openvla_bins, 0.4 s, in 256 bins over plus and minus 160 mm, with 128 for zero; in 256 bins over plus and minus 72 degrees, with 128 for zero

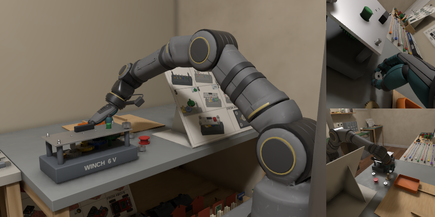R -179 101 861, 1 98 20, -88 11 -46, 15, tips 13 26 104, 20 54 105, 5 54 105. Base. Camera 290, -1 -98 -20

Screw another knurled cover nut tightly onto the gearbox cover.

110 91 89 128 117 126 0 128 128 128 128 128 128 128 128 128 128 128 128
